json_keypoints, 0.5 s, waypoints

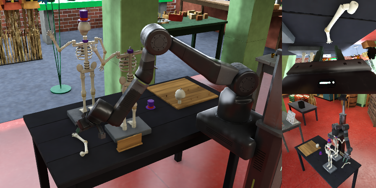R 441 584 77, 66 12 -74, -18 98 0, 37. Base. Camera -625 1006 814, 73 -52 -44, -56 -83 3
{"arm": {"points": [361.1, 569.4, 165.3, 445.8, 556.0, 76.6, 435.5, 612.0, 76.6]}, "base": [0.0, 0.0, 0.000]}

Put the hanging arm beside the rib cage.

{"arm": {"points": [361.3, 569.2, 105.7, 445.9, 556.0, 17.0, 435.3, 612.0, 16.8]}}
